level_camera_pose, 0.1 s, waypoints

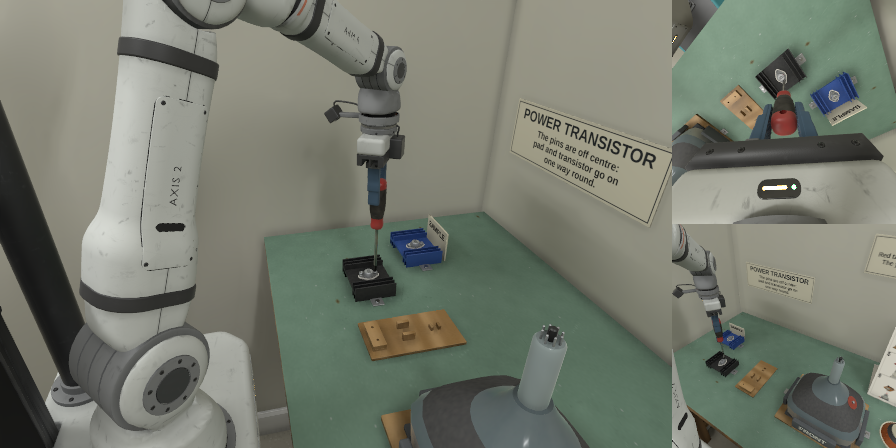R 73 324 725, 0 100 -1, 34 1 94, 31. Camera 1285, -1 47 88, 100 1 0
R518581431500600499534501594031

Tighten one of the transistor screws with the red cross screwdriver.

R518582431500600499541501591022
